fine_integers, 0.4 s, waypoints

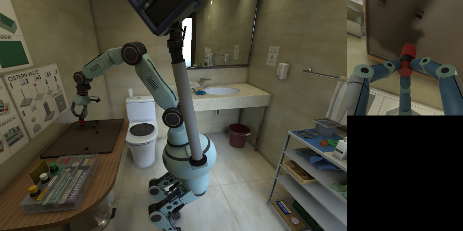R 533 -179 107, 32 -10 -94, 22 98 -3, 19, tips 0 -17 147, 16 9 146, -14 9 147. Base. Camera 72 838 516, -11 -90 -41, -99 13 -2
53325,-17884,10704,2954,27838,-1012,1863,0,-1697,14661,1582,894,14633,-1442,865,14653,0,0,0

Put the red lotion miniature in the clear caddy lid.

52117,-7932,12772,695,28187,-557,361,0,-900,14337,580,296,14134,-478,178,14171,0,2,0
